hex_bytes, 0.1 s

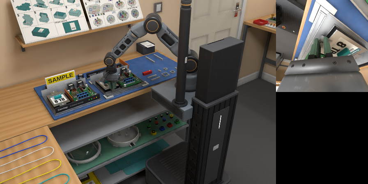R -184 889 1538, 1 100 0, -96 1 27, 13. Base. Camera 1810, -1 52 85, 100 2 0

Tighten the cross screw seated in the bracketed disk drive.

8008008007FA80952ADC6800800800
